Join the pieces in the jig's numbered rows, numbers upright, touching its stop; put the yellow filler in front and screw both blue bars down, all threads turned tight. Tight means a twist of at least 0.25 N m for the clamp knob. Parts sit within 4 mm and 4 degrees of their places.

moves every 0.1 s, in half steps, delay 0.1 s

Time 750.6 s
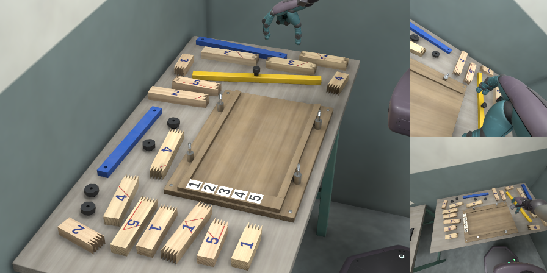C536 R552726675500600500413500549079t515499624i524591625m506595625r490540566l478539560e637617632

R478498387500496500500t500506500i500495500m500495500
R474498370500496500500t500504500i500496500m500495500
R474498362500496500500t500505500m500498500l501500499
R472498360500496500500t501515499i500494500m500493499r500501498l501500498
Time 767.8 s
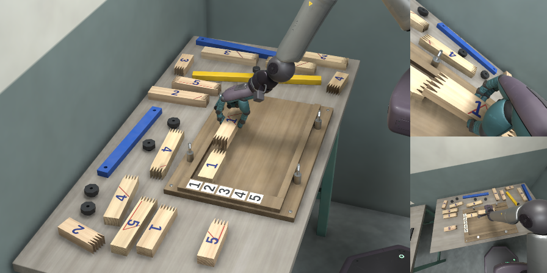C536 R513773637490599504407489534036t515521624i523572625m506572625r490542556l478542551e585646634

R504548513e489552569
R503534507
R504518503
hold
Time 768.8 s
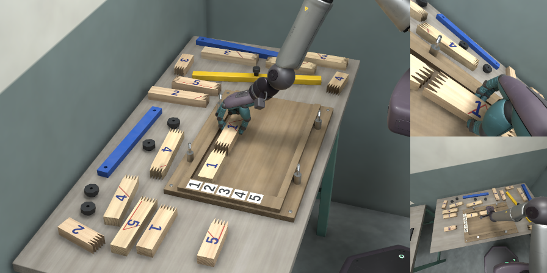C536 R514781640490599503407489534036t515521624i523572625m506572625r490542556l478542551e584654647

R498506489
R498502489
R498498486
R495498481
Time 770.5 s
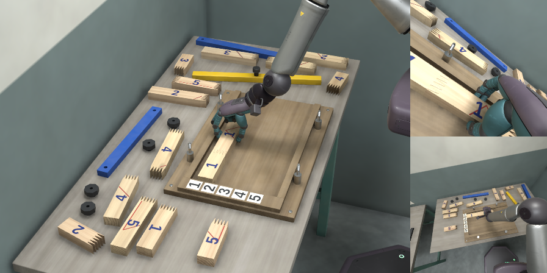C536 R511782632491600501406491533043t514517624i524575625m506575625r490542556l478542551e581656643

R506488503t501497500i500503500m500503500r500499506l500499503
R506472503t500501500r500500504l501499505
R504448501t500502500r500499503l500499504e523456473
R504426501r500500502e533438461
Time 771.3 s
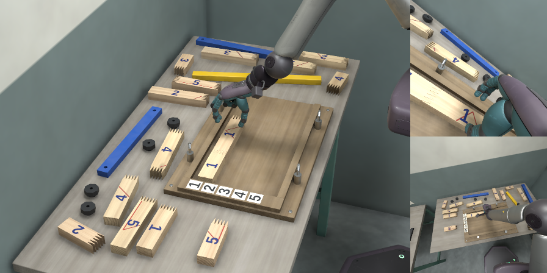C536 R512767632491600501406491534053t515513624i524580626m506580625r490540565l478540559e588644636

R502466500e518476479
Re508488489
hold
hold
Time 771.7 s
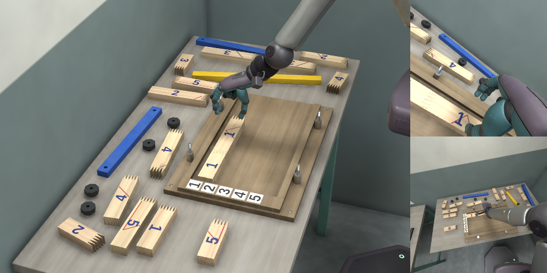C536 R512761632491600501406491533053t515513624i524580626m506580625r490540565l479539559e592638632

hold
hold
hold
hold
R504500501
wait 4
B503505500
B508515500
B513527500
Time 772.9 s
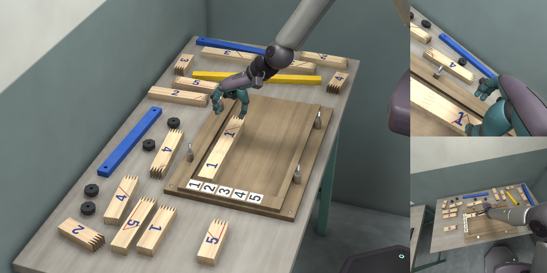C536 R512761632491600501406491534053t515513624i524580626m506580625r490540565l479539559e591639632

R496500497500500498500 B518538500
B523547500
R500498498 B527554501
B530558501
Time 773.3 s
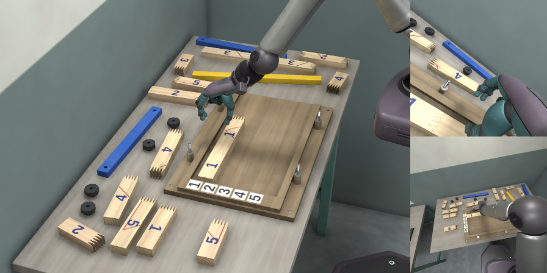C536 R499761623492600501406492533053t515513624i524580626m506580625r490540565l479539559e578638623

B531561500
B531561500
B529560500
B528556501
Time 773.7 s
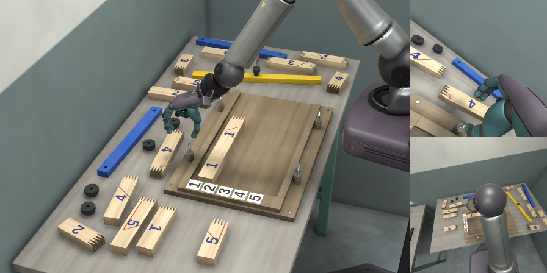C536 R475761608492600501406492533053t515513624i524580626m506580625r490540565l479539559e555638607

B525550500
B521542500
B516533500
B511523500
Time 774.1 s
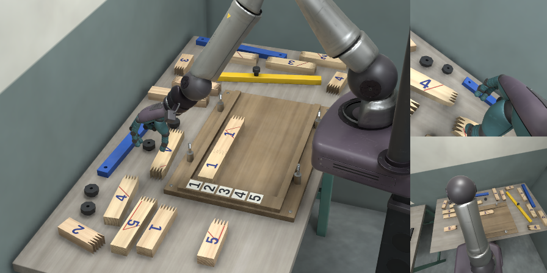C536 R456761594492600501406492533053t515513624i524580626m506580625r490540565l479539559e536638594

B506511500
hold
hold
hold
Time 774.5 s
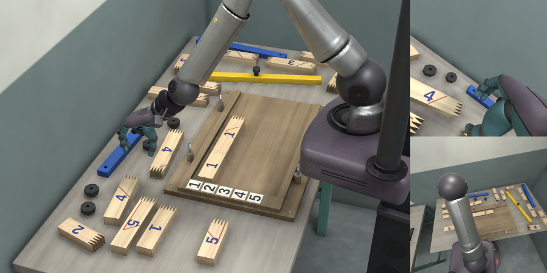C536 R450761590492600501406492533053t515513624i524580626m506580625r490540565l479539559e531638590

hold
hold
hold
hold
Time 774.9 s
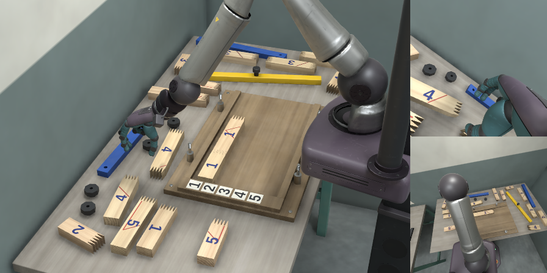C536 R451761590492600501406492533053t515513624i524580626m506580625r490540565l479539559e530638590

R508498485
R514498466
R521498433
R529498406502500500500
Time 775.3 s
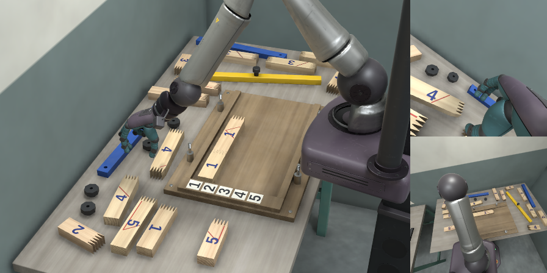C536 R451761587492600501406492533053t515513624i524580626m506580625r490540565l479539559e530638589

R536500380502502502500
R542500367
R543500359502502502500e496498426
R545504361e492502424
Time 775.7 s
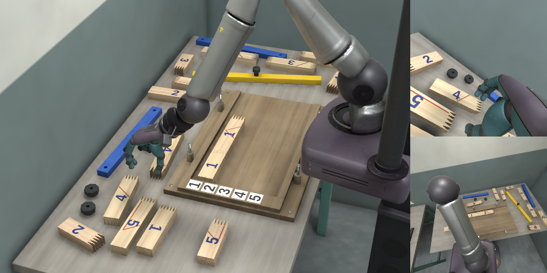C536 R457761569491600502406491534053t515513624i524580626m506580625r490540565l479539559e530637582

R541520369
R537544382502500500500
R528576413
R519594442
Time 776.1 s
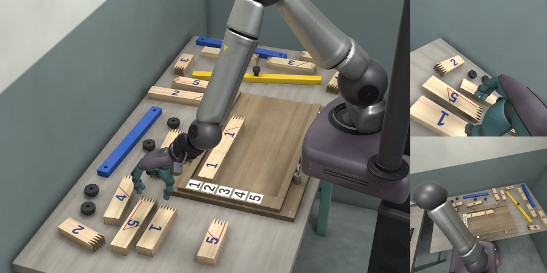C536 R463765548490599503407490534053t515513624i524580626m506580625r490540565l479539559e528639570

R511590471
R506572489
R505542497
R504520501
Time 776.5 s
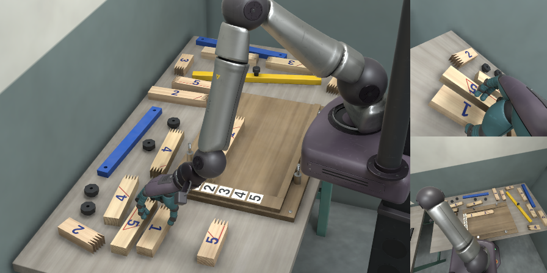C536 R464779542491599504407490534053t515513624i524580626m506580625r490540565l479539559e518650565

hold
hold
hold
R502512502500502500500
R502524502
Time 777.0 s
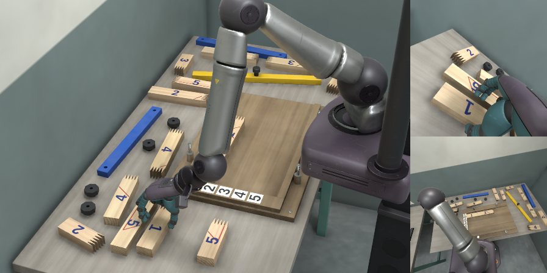C536 R464781542490599503407490534053t515513624i524580626m506580625r490540565l479539559e516652564

R506530501
R511526498
R515520494
R515514494
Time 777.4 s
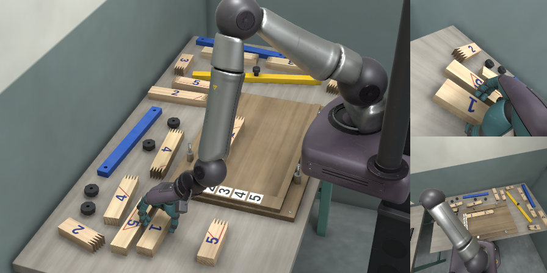C536 R465785542491600504407490535053t515513624i524580626m506580625r490540565l479539559e514655564

R513508496
hold
hold
hold
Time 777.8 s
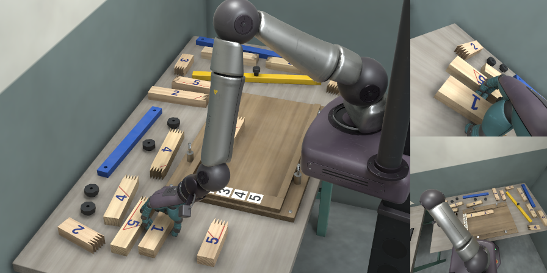C536 R466787542491599504407490535053t515513624i524580626m506580625r490540565l479539559e513657563

hold
Rt500505500i500495500m500495500
hold
Rt500505500i500495500m500495500
Rt500504500i500495500m500495500
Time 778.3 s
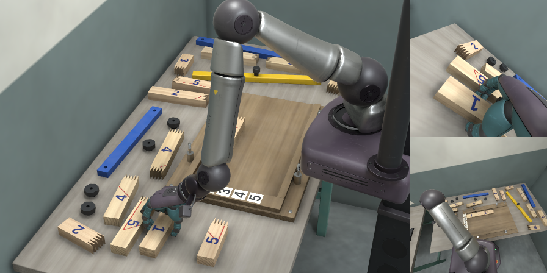C536 R467787542491599504407490535046t515516625i524577626m506577625r490540565l479539559e513657563

Rt500504500i500494500m500495500
Rt499500500i500494500m500495500
Rt500508499i500496499m500497499
Rt502525494i499490497m500491496r500501498l500500498
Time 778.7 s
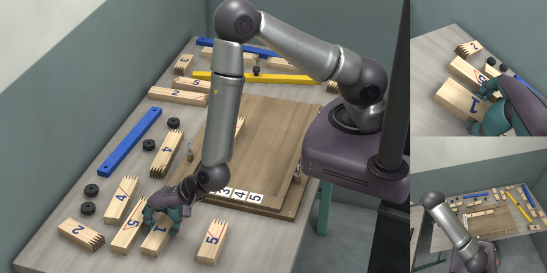C536 R467787542491599504407490535039t515518625i524572626m506572626r490540565l479539559e513657563

Rt504539486i498484495m499484493r500500497
Rt504541485i498481495m499482493r500500497l500500497
R502490500t504540485i498479494m499480493r500500497
R502476500r500500497l501501498
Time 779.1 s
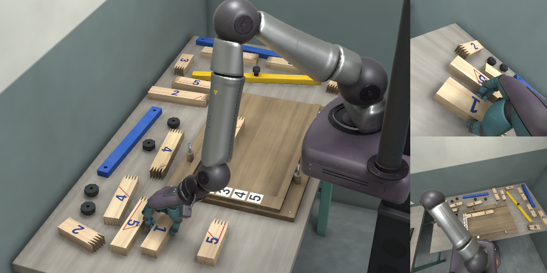C536 R467787542491599504407490535036t515521624i524572625m506572625r490540563l479540557e513657563

R505450505500502502500r500500497l501501498
R513424510500508502500r500500497l500501498
R524414526500518500500
R541428545500534500500t505540484r500501498l500500498
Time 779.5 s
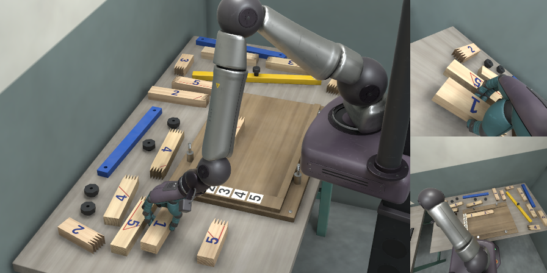C536 R467781542490599504407489536036t515521624i524572625m506572625r491540559l479541554e516652564

R560454568500552500500
R579478588500568500500l500501498
R589490604500580500500r499501499
R591496614500586498500
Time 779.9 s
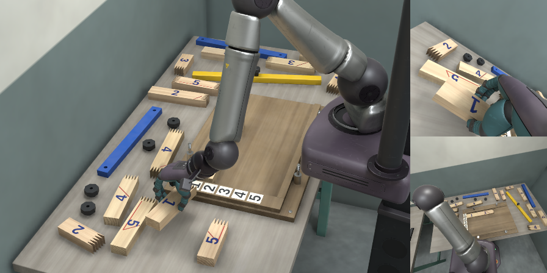C536 R475772551491599505419490557036t515521624i524572625m506572625r491541557l479541552e523643566

R590498620502588498500
R586500621502588498500r500501499
R583500623502590500500
R581500627500590500500
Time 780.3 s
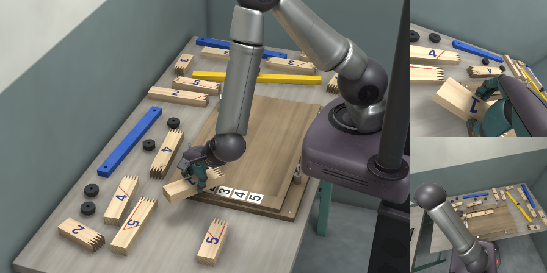C536 R489772570495599509454490588036t515521624i524572625m506572625r490542556l478542551e525641569

R576498630500590500500
R574498632500590500500e507498570
R570498631500590500500
R566498632500590500500
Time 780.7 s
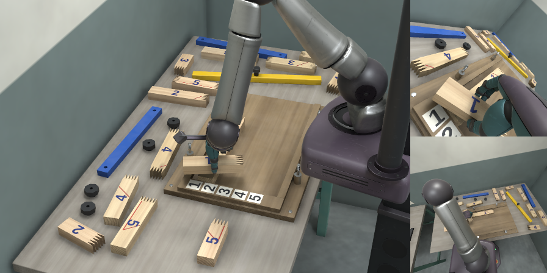C536 R501772590500599510502490599036t515521624i524572625m506572625r490542556l478542551e526640577

R563498634500590500500
R559498637500590498500e514510589
R557498639500590498500e517516596
R552500640500590500500e520520601
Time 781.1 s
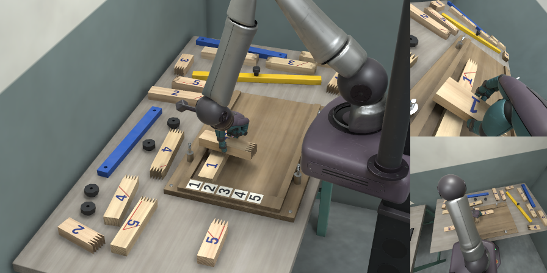C536 R511772612505599509550490586036t515521624i524572625m506572625r490542556l478542551e528641590

R550500642500588500500e522526599
R546498641500588500500e525530597
R544498643500588500500e524538599
R539498644500588500500e524546599
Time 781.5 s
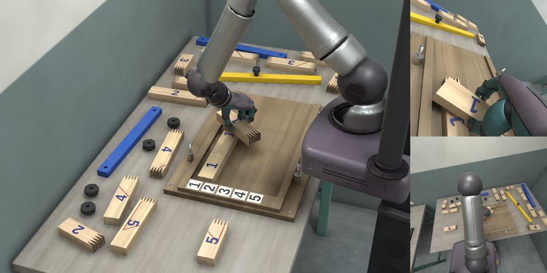C536 R519772634509599505585490551036t515521624i524572625m506572625r490542556l478542551e531645607

R537498646500586500500e526556600
R533500645500586500500e527566598
R531500637500580502500e527572594
R525500624502572502500e525574583
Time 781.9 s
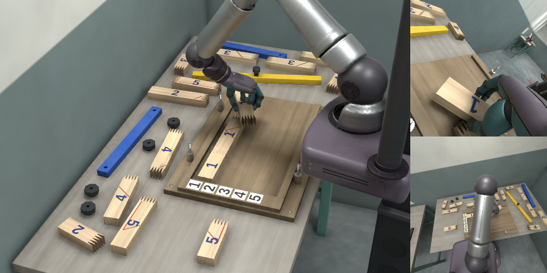C536 R525772658511599500599489505036t515521624i524572625m506572625r490542556l478542551e535653623

R519508596502556502500
R512526565502538500500
R507542534500522500500
R502550514
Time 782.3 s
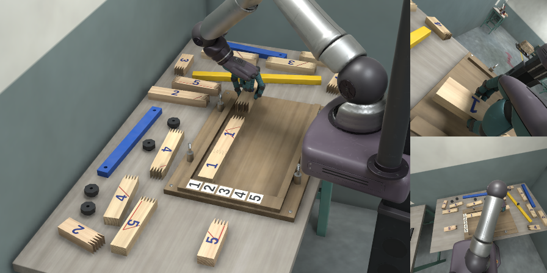C536 R528773675509600497595490470036t515521624i524572625m506572625r490542556l478542551e538664635

R501542504
hold
hold
hold
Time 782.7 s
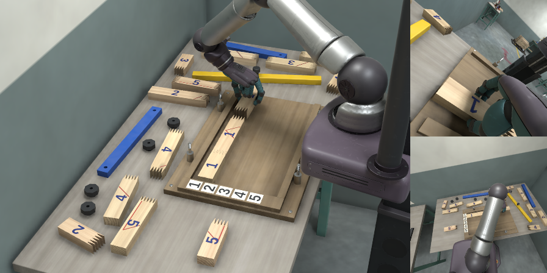C536 R528780677510599496593490466036t515521624i524572625m506572625r490542556l478542551e537671637

hold
hold
hold
R501498496
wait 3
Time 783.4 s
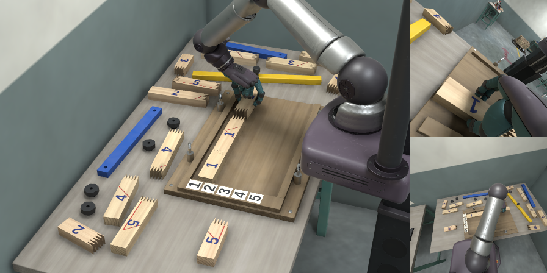C536 R528781677509599496593490466036t515521624i524572625m506572625r490542556l478542551e537671637

R500498498
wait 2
R501504494502498502500
R500510488504496503500
R501510484
R499506484504498503500
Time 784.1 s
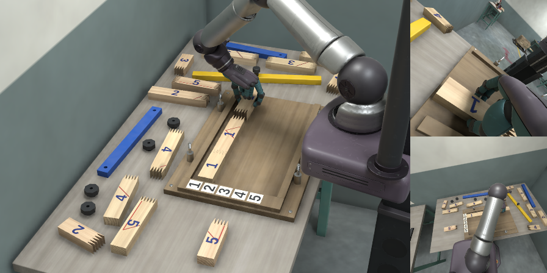C536 R528781676509600497594491466036t515521624i524572625m506572625r490542556l478542551e537671637

R498502486
R496500485
R493498481
R492498474
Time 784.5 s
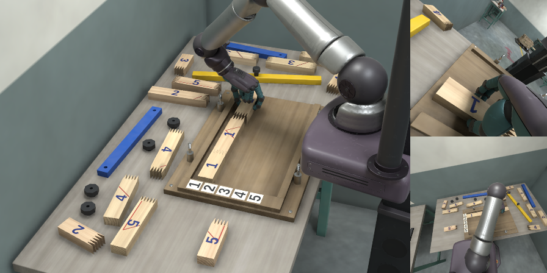C536 R527782674508600499594492467036t515521624i524572625m506572625r490542556l478542551e536669636

R492498472
R492498472
hold
hold
